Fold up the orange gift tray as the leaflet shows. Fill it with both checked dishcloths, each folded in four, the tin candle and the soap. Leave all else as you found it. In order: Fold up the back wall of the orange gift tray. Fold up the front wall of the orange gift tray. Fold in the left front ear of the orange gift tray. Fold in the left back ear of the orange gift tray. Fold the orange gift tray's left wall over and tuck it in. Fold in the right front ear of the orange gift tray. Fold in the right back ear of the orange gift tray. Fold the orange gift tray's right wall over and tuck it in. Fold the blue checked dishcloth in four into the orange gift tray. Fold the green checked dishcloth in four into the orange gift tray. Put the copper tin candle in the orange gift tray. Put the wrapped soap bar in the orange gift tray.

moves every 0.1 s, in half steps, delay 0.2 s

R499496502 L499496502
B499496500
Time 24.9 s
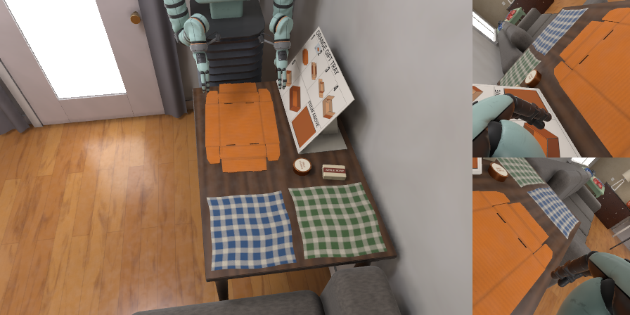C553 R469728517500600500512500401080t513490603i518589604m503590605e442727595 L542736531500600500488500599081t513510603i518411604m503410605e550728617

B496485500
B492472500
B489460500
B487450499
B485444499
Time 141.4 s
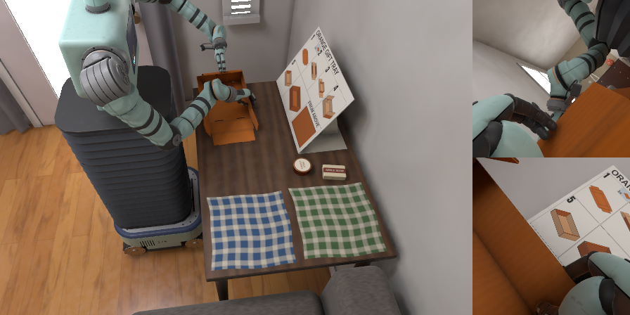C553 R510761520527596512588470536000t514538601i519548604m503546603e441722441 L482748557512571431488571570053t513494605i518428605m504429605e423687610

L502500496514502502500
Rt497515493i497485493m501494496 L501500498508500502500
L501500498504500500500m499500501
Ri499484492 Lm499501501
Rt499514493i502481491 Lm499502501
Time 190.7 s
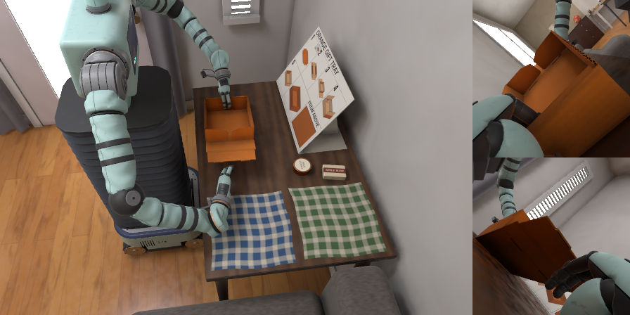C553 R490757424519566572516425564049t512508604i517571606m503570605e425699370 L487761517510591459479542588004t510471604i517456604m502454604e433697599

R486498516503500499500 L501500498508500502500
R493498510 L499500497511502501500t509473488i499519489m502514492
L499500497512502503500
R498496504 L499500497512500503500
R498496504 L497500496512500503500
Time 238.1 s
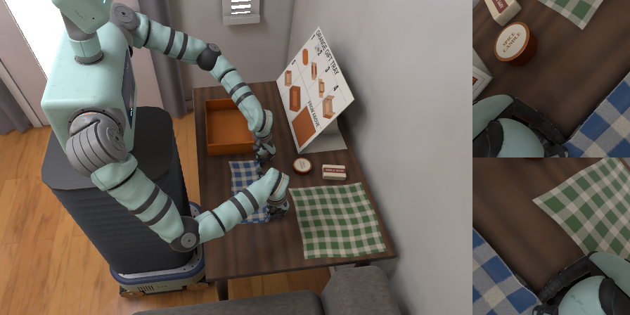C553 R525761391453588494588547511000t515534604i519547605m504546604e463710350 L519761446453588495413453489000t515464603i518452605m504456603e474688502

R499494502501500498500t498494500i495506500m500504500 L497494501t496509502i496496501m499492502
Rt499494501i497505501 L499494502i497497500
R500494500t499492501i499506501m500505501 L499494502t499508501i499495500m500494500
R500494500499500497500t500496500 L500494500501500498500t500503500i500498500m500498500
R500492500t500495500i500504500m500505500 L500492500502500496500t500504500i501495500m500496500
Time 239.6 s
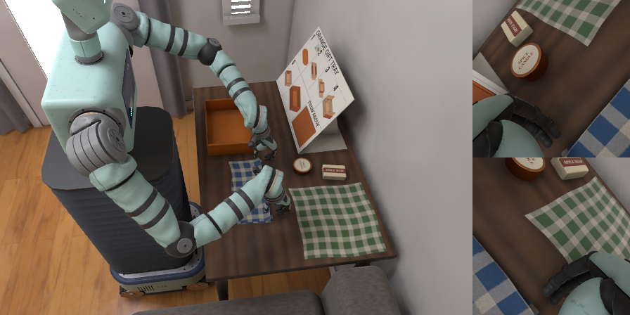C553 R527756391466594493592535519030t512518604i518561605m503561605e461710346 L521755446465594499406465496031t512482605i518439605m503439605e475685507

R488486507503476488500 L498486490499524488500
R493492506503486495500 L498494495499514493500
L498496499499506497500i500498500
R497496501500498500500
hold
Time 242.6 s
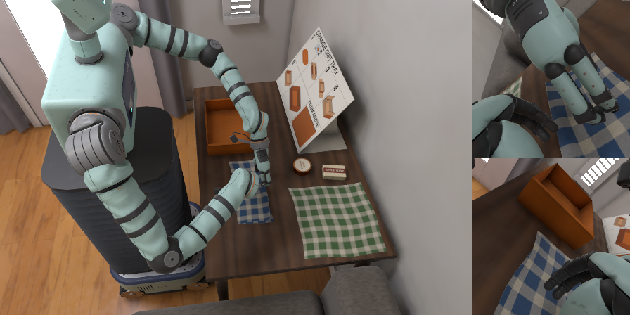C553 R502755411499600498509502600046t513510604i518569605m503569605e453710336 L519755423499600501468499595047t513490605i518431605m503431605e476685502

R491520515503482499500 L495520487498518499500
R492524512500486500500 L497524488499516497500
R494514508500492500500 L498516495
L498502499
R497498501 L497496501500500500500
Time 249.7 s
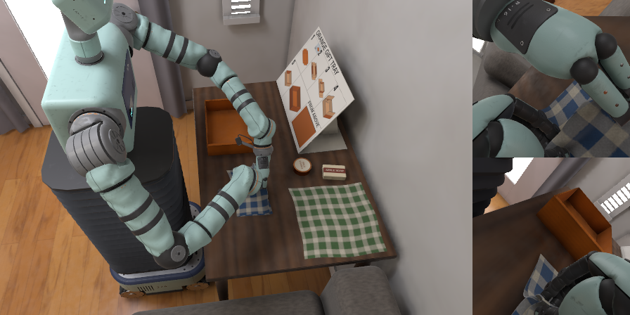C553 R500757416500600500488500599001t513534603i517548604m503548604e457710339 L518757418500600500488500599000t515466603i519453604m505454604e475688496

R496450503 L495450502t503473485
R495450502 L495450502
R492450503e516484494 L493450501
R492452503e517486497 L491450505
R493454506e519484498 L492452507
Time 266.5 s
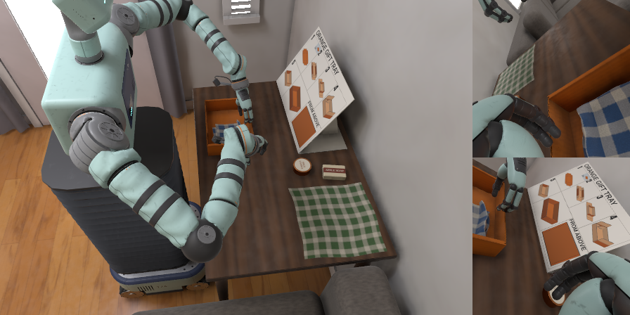C553 R513721419500600500564500577045t513511605i518568605m503568605e479677329 L506744485499600500452499588031t513483604i518439605m503439605e449671553

R538488465498522499500 L515460483500480500500
R542486467498524499500 L520462481500480500500t500503500i500498500m500498500
R544486472500524500500 L523464480498478499500m500498500
R546488477501522498500 L525466479498476499500i500498500
R548488483499518497500 L531466477500474500500t500501500
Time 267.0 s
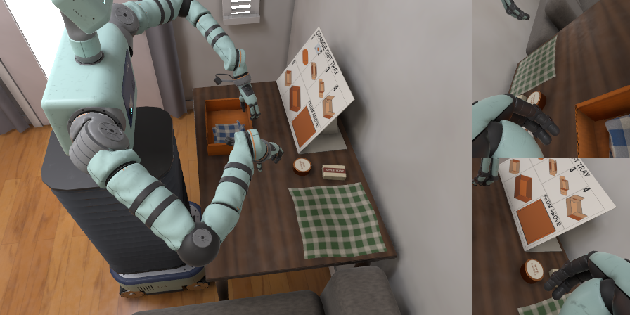C553 R523718410499600499578501563045t513511605i518568605m503568605e478673326 L510734481500600501438499578038t513486604i518436605m503435605e451667552

R550488483498514499500 L533466476500472500500t500501500m500499500
R551488484500514500500 L538466476500472500500
R551486486501514498500 L544466476501472498500t500501500
R551488486501514498500 L549466476501470498500
R552488487501514498500 L551468475500470500500t500501500i500499500m500499500
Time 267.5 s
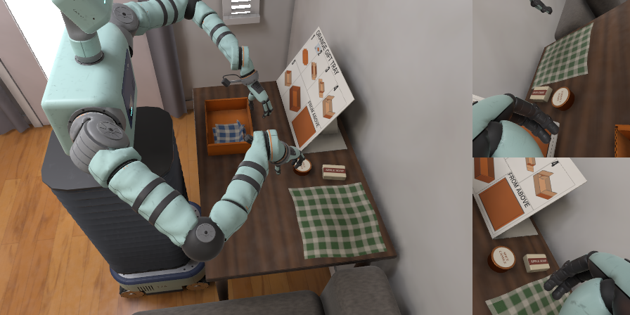C553 R536716405499600499586501551045t513511605i518568605m503568605e480671328 L518727475499600500422500562041t513487604i518434605m503434605e458667547

R553488490498514499500 L554470474500472500500
R553488491498514499500 L557470473501472498500t500501500
R552488493501514498500 L560472475501470498500
R552488493501514498500 L563474474501472498500t500501500i500499500
R551490495499514497500 L565476475501472498500
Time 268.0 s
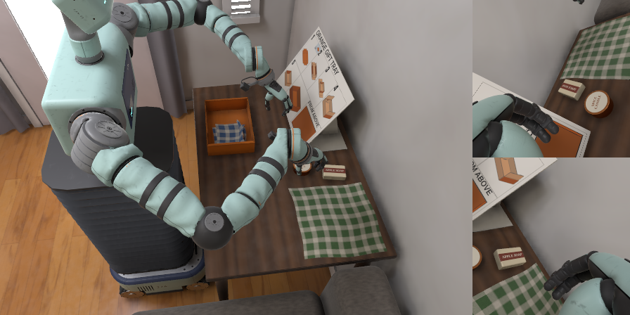C553 R553713401499600500593501537045t513511605i518568605m503568605e485670334 L535718468499600500407499536043t513488604i518433605m503433605e469665536

R550490497499512497500 L566478478501474498500t500501500m500499500e538486434
R547492500501512498500 L566480478499476497500e536486428
R544492501501512498500 L565484479501476498500
R541492502499512497500 L562488480501476498500
R539494503498510499500 L559488481501478498500t500501500i500499500
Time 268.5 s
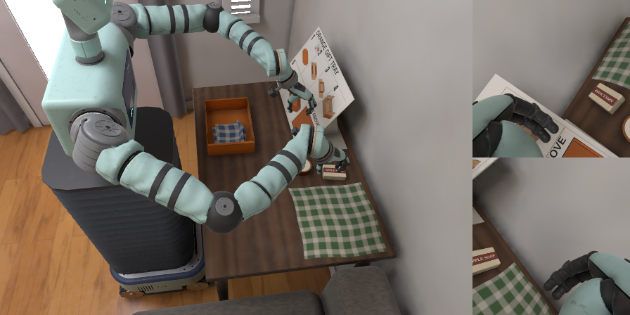C553 R567711400499600500597501525045t513511605i518568605m503568605e490669343 L553713461499600500401499511045t513489604i518432605m503432605e479662518

R535494505498508499500 L557490482502482496500
R529494505499508497500 L549492485500484496500
R516494503 L526494492
L505496498501498498500
hold
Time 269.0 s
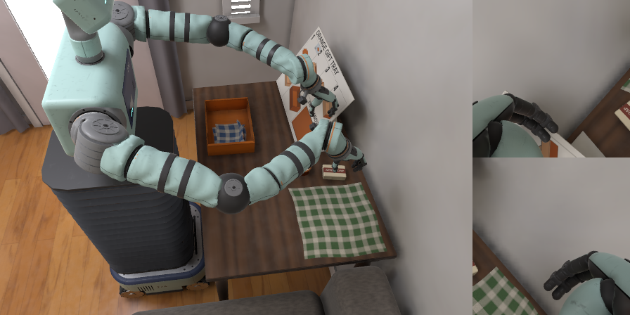C553 R577711401499600500599501517045t513511605i518568605m503568605e494667354 L569711456499600500400499493046t512490604i518432605m503432605e485660496

hold
hold
hold
R496496503 L496496505
L493496506
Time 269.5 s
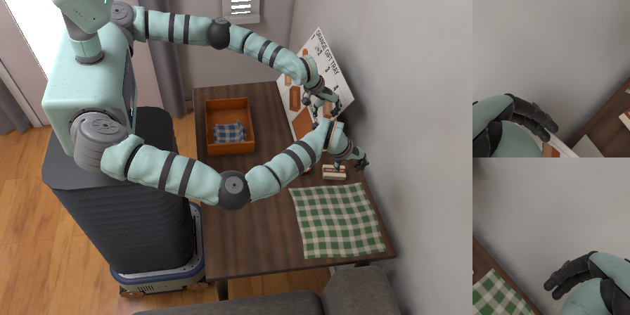C553 R579711401500600500599500516045t513511605i518568605m503568605e494667355 L571710455499600500400499490046t512490604i518431605m503432605e485660494

hold
R496496503
hold
hold
B500497500
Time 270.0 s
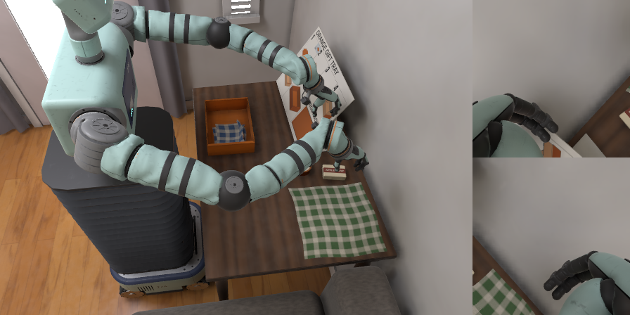C553 R579711401500600500599500516045t513511605i518568605m503568605e495667355 L571710456499600500400499490046t512490604i518431605m503432605e485660495

B501487498
B501472496
B501459494
B502450493
B502447492
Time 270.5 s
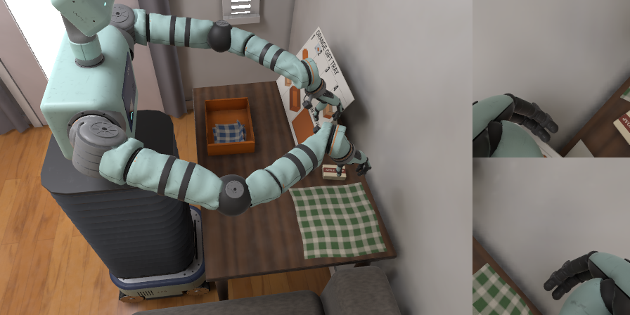C553 R580710394500600499599500515045t513511605i518568605m503568605e495667348 L572711449499600499400499491046t512490604i518431605m503432605e486660488

B502450493
B502459494
B501474496
hold
hold
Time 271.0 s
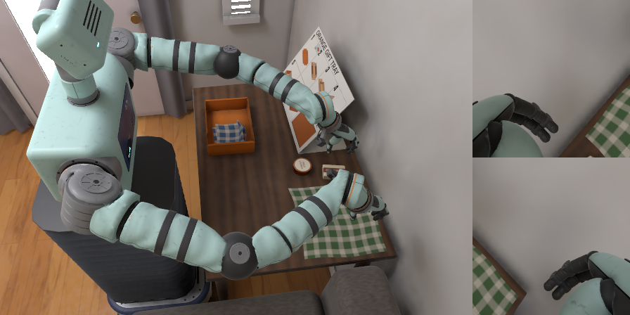C553 R583711360500600501599500513045t513511605i518568605m503568605e497667320 L577710415499600501400499493046t512490604i518431605m503432605e491660460

hold
hold
R499500488502502501500
hold
R497496496
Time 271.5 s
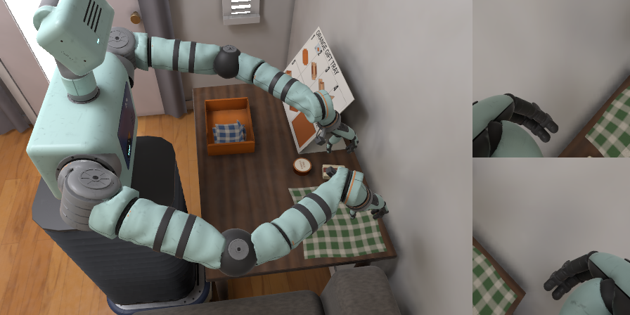C553 R583710362500600499599500512045t513511605i518568605m503568605e497667318 L576710417499600500400499494046t512490604i518431605m503432605e492660458

hold
hold
hold
R497498501
R496506498e501514507 L496506498e501516494
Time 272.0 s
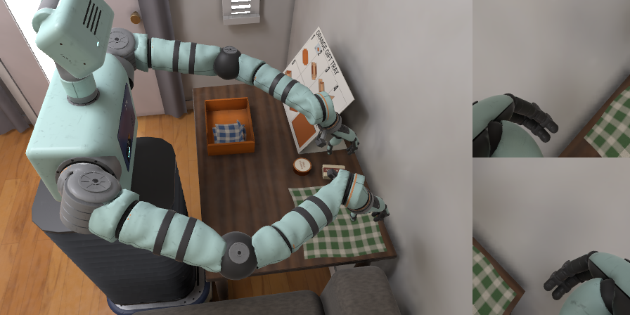C553 R583710361499600500599501512045t513511605i518568605m503568605e497667317 L576710416499600500400499494046t512490604i518431605m503432605e492660458

R496518498e504532506 L496518498e502536496
R497530501e505548503 L497530501e506552501
R499540502e508556502 L498540504e507562503
R499548502499500502500e508560502 L498548504499500502500e507566503
R497548501e508560502 L497548501e509566504
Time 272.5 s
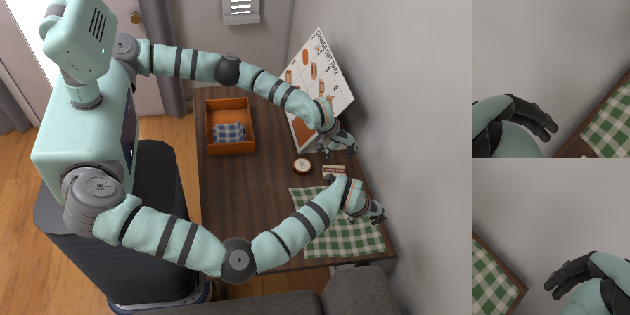C553 R583716361499600500599501512045t513511605i518568605m503568605e497673317 L576716416499600500400499494046t512490604i518431605m503432605e492667458

R496542503e508558497 L496542500e510564507
R497540501e509556495 L495540502e510562507
R497536501e509552495 L496536503e510558507
R497536501e511552496 L497536501e511556505
R497538501e511554496 L497540501e511558505
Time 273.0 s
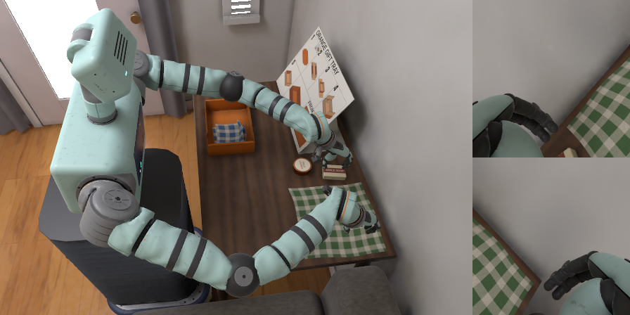C553 R583730361498600500599502512045t513511605i518568605m503568605e499689316 L576730416498600500400498494046t512490604i518431605m503432605e494685461

R497536501e511554496 L497538501e513558506
R497534501e511552494 L497536501e513558506
R497536501e511554494 L496536500e511560505
R497536501e512554497 L496536500e512562503
R497534501e513552495 L497534501e512560503
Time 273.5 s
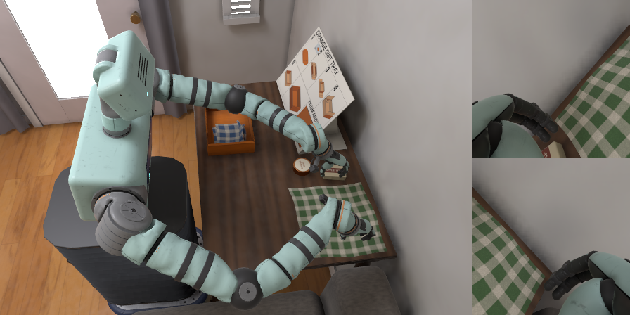C553 R583740361499600500599501512045t513511605i518568605m503568605e501704313 L577740416498600500400498494046t512490604i518431605m503432605e497701464

R497534501e513552495 L497534501e514560504
R497534501e513554495 L496534503e514562502
R497532501e513554495 L497532501e513564501
R496530500e514554493 L497530501e513566500
R496524500e517552492 L496524500e514566498
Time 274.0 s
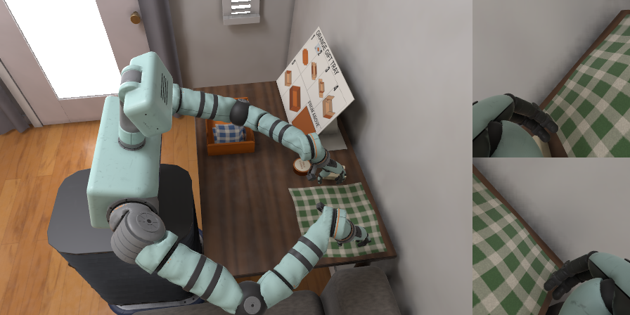C553 R583752361499600500599501512045t513511605i518568605m503568605e504719310 L576752416498600500400498494046t512490604i518431605m503432605e500719466

R497512501501500498500e516542494 L496514500501500498500e513558495
R497500501e511522501 L497500501e506536492
R496492503 Le500512491
L495494502
hold
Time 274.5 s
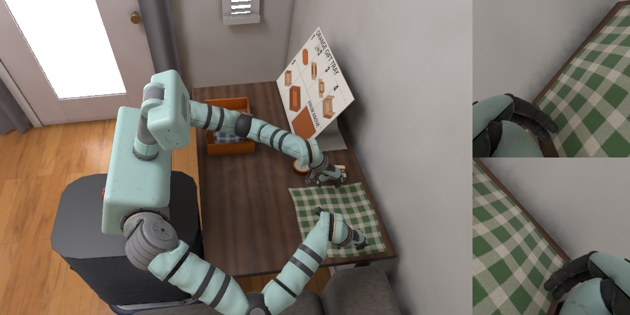C553 R583757361500600500599500512045t513511605i518568605m503568605e507730307 L577757416499600500400499494046t512490604i518431605m503432605e504735466

L497502501
hold
R497504501 L500504500
R497510501 L499510502501498498500
R500514500 L497516501501496498500
